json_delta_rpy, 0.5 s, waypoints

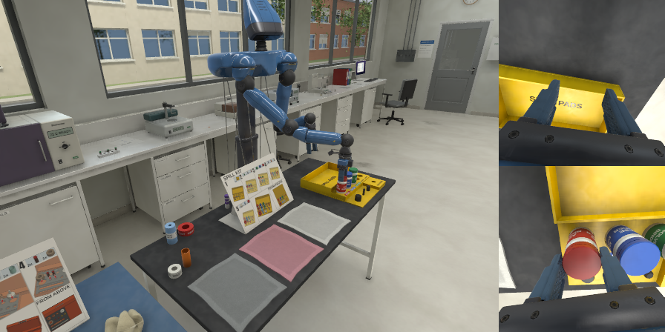R 642 -29 125, 0 0 -100, -12 99 0, 51. L 329 167 164, 13 0 -99, 1 100 0, 63. Base. Camera 1219 -1458 832, -62 68 -39, 75 66 -3

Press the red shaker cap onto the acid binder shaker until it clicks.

{"right": {"position": {"x": 0.0, "y": -0.8, "z": -12.4}, "rotation": {"roll": 0.0, "pitch": 0.2, "yaw": 0.0}, "grip": 0.44}, "left": {"position": {"x": 1.7, "y": 0.2, "z": -0.6}, "rotation": {"roll": 0.0, "pitch": 0.1, "yaw": 0.0}}, "base": {"forward": 0.2, "left": 0.0, "turn_left": 0.0}}
